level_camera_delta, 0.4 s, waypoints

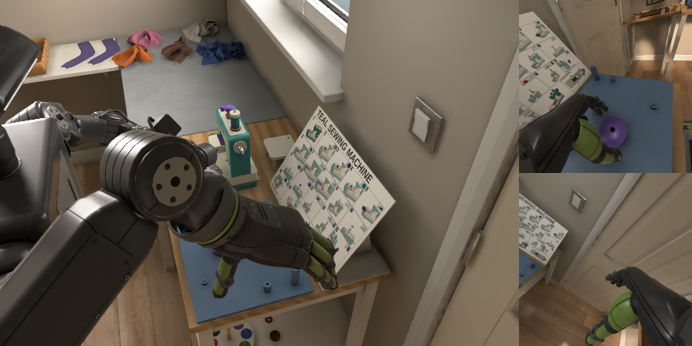R 7 419 313, 0 100 0, 96 0 29, 96, tips 15 -12 123, 21 106 124, 4 106 125, -13 107 122, -28 104 102. L -107 882 785, -17 94 -30, -88 -1 47, 75, tips 15 -2 125, 24 -92 125, 6 -92 125, -10 -40 66, -21 -39 60. Base. Camera 930, -1 64 77, 100 1 0

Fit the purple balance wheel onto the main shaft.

R500500500 L497523495500500500501t500500500i500500500m500500500r500501499l500500500 B500500500
